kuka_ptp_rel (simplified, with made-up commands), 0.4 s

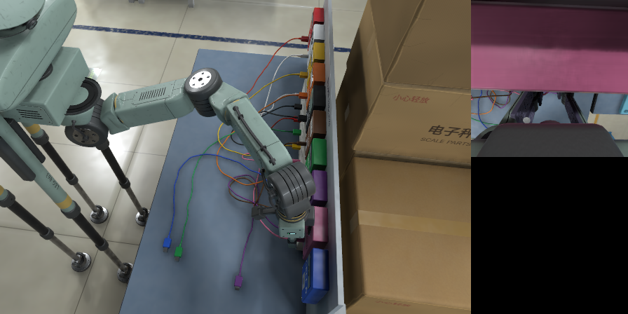R joints -13 109 86 69 -99 -96 -59, 814 -242 184, 15 0 -99, 3 -100 0, 21. Torso joints 616. Base. Camera 718 -568 975, -7 56 -82, 99 13 0

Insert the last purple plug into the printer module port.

PTP_REL {A1 -2.86, A2 1.78, A3 -4.90, A4 5.84, A5 -2.40, A6 -2.75, A7 4.78}
